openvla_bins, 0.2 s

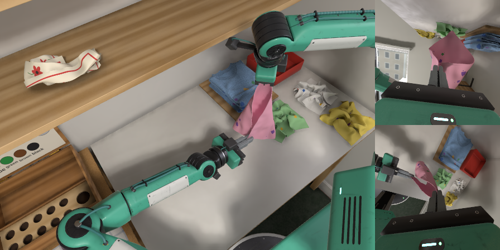R 222 -132 740, 22 28 93, 21 -95 24, 1. L 211 48 895, 82 -39 43, -57 -65 51, 2. Base. Camera 938, -7 -58 -81

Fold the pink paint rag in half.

128 128 128 128 128 128 0 128 128 127 128 128 128 0 128 128 128
